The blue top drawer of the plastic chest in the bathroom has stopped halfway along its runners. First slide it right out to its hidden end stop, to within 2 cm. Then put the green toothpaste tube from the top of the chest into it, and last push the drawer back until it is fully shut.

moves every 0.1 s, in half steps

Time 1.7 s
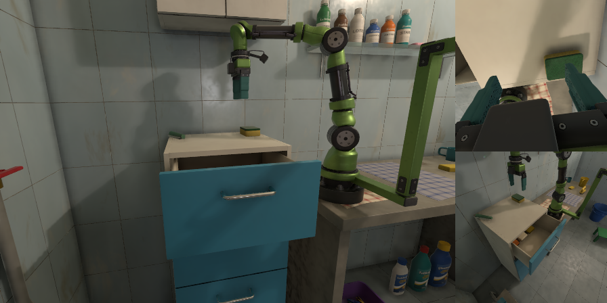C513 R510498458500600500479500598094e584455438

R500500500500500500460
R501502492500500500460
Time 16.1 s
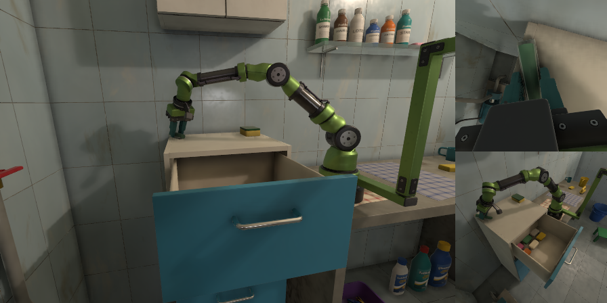C513 R444533469469587539579500562027e539480438

hold
hold
R502488499
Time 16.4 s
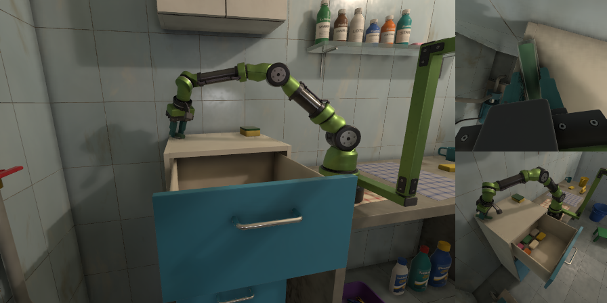C513 R444533469469587539579500562027e539480438

R500470497
R510450481500498500500
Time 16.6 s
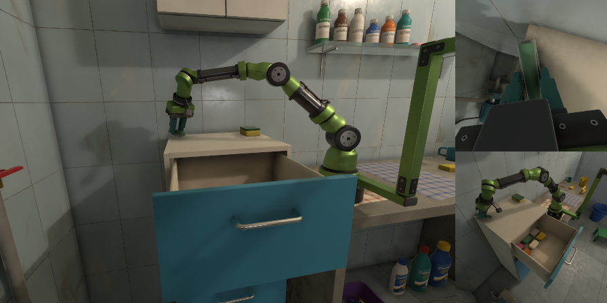C513 R444530468469587539579500562027e539480437

R524440461500496500500
R539452435500486500500
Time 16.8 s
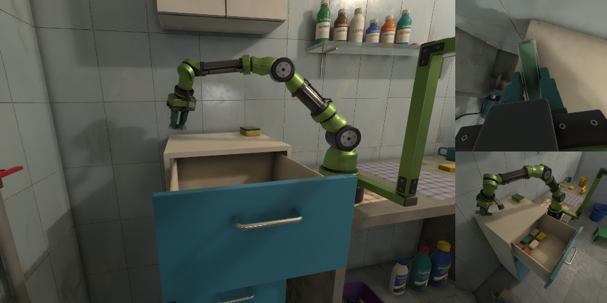C513 R447524464469587539578500563027e542477436

R551476415500476500500
R556494402500468500500
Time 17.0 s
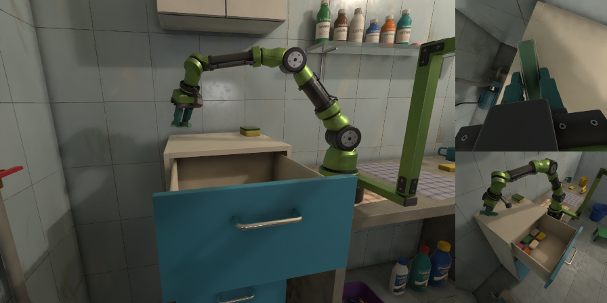C513 R454521453464586535570500572027e550470433

R558500398500466500500
R558502398499464498500
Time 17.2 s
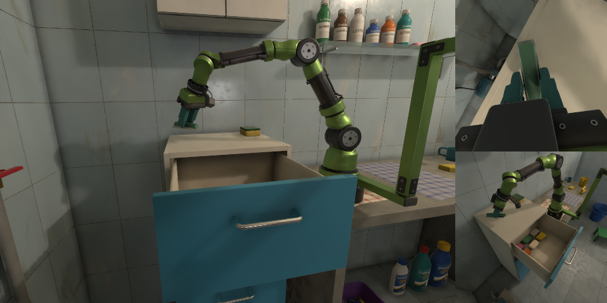C513 R460521442459586530560500580027e558464431

R557500401500462497500
R557500401502462499500
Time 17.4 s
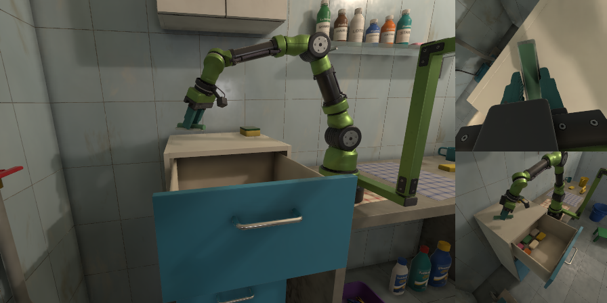C513 R466521432456586524548499588027e566461430

R558500398500464500500
R558500398499464498500
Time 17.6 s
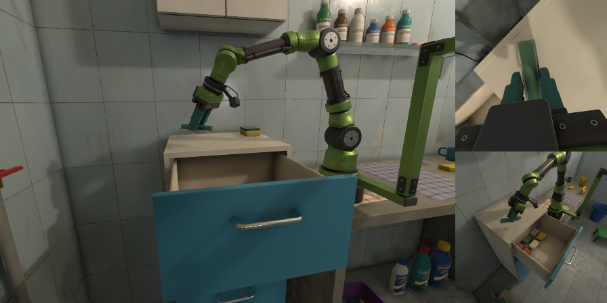C513 R472521421453586518536500593027e572458430

R559500400499462498500
R559500400499462498500
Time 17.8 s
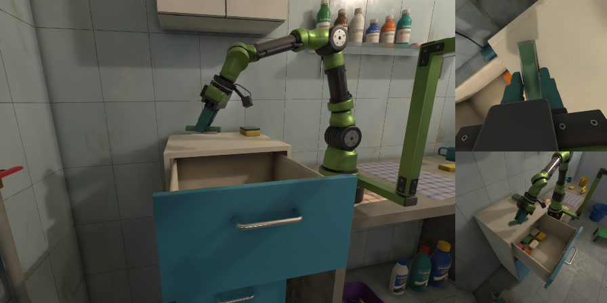C513 R479521410451586511522500598027e578457429

R560500398499464498500
R559500400500464500500
